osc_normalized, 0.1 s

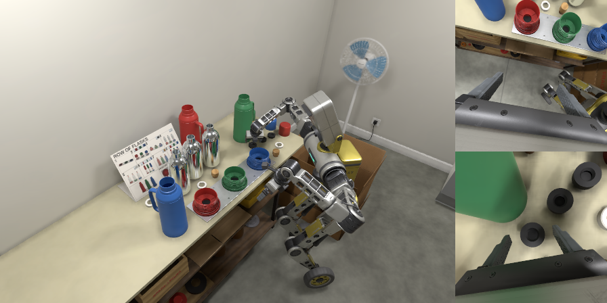R 323 -464 834, -3 -45 -89, -100 7 0, 84. L 405 245 1111, 27 -32 -91, -77 -64 0, 110. Base. Camera 696 1131 2106, -9 -76 -64, -99 12 0

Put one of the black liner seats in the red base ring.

[0.000, -0.002, -0.048, 0.000, 0.000, 0.000, -0.53, 0.000, 0.000, 0.000, 0.000, 0.000, 0.000, -1.00, 0.000, 0.000, 0.000]
